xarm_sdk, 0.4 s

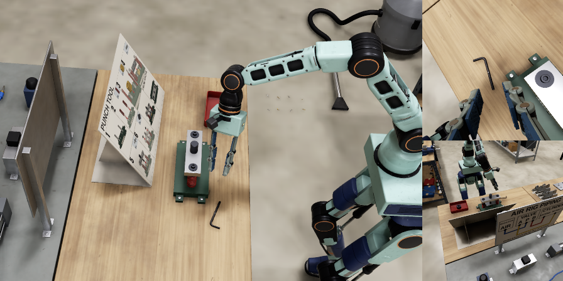R 602 81 1056, 7 41 -91, 92 -38 -10, 34. Base. Camera 739 1086 2410, -6 -63 -77, -100 0 8
arm.set_servo_cartesian([602.1, 81.4, 1056.0, -173.9, -23.8, 65.3])
arm.set_gripper_position(209)
base.move(0.0, 0.0, 0.0)

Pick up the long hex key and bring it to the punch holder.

arm.set_servo_cartesian([583.9, 98.1, 991.7, -176.3, -47.2, 67.1])
